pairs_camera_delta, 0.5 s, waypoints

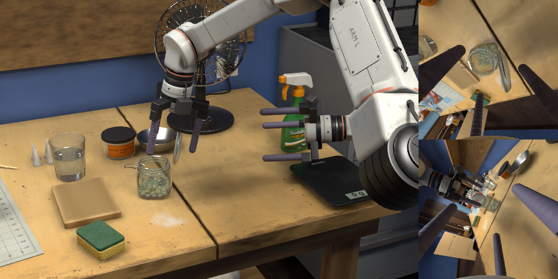R 140 -18 1467, -99 5 13, 11 -26 96, 116. L -102 8 1415, -21 88 42, 98 20 7, 112. Camera 746, 0 -90 -43

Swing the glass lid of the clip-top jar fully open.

R: position x=-1 y=+0 z=+0 | L: position x=+0 y=-75 z=-36 rotation rx=+0.1 ry=+0.0 rz=+0.1 grip=+4
